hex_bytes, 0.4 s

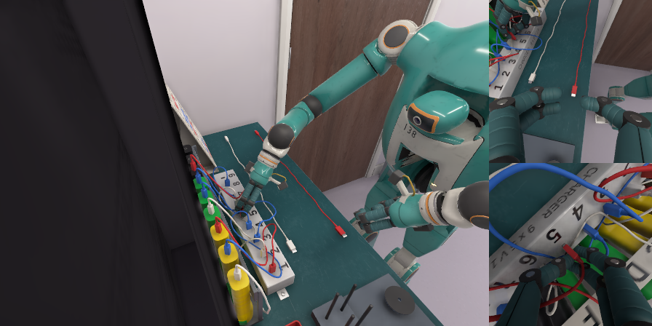R -31 561 460, -50 72 -48, -2 -56 -83, 0, tips 0 -3 143, 12 13 148, -12 1 144. L 272 483 373, -37 76 54, 85 4 52, 24, tips 0 21 129, 12 -20 131, -12 -20 131. Base. Camera 633, -3 65 76, 100 4 0

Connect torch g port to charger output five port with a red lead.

7D48367A1800800800FFF80087B7A78007A07C18007A47C9800800800800800800CEF800800800800800800800800800800800800
